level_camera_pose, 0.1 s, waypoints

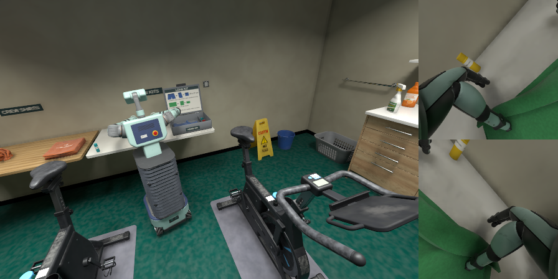R -740 796 2037, -4 99 13, -30 -14 94, 79, tips 13 -7 104, 18 85 105, 3 85 105. L -933 796 1988, -4 99 13, 30 14 -94, 78, tips 13 7 104, 17 -82 106, 3 -85 105. Base. Camera 822, -4 46 89, 100 8 0
R315699759496599513470486594079t500500500i500500500m500500500 L267699747496599513530514406078t500500500i500500500m500500500 B500500500

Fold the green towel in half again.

R315699759496599512470487595072t499506501i500499500m500496500 L267699747496599513530514406071t499495500i500497499m500504500
